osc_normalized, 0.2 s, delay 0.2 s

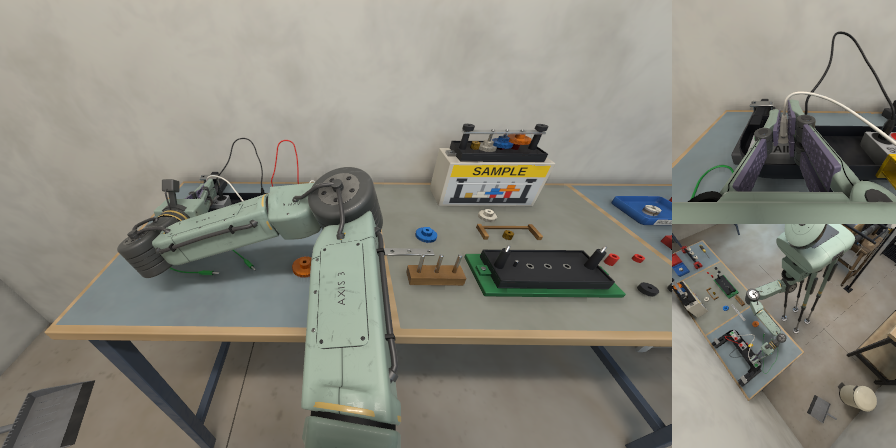R 838 326 88, 100 -1 -8, -1 -100 1, 9. Base. Head 0 38. Camera 241 -1 442, 79 0 -61, 0 -100 0

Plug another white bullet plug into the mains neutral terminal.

[-0.002, 0.000, 0.007, -0.006, -0.002, -0.001, 1.00, 0.000, 0.000, 0.000, 0.000, 0.000]
